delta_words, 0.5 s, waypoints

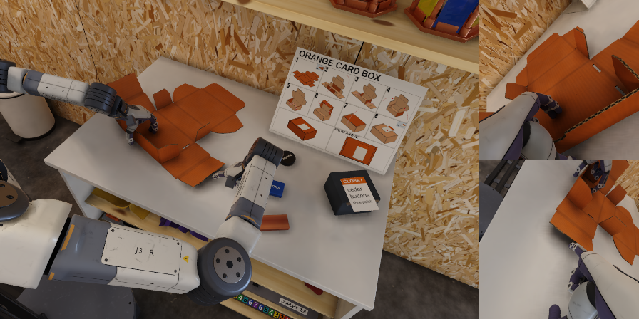R 66 801 531, 19 97 -18, -67 26 69, 63, tips 16 15 107, 27 143 97, 6 44 74, -10 40 66, -21 39 60. L -260 803 752, -4 100 -5, -65 -6 -75, 71, tips 15 -2 124, 23 -90 125, 6 -88 124, -10 -40 65, -21 -39 59. Base. Camera 823, 6 77 64, 100 -8 0

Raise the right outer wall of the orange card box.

R left 43 down 7 away 44 tipaway 1 open 1t500500500i500500500m500500500r500500500l500500500 L left 3 down 10 near 1 tipnear 1 tipleft 2 close 1t500499500i500497501m500502501r500500499l500500500 B500500500
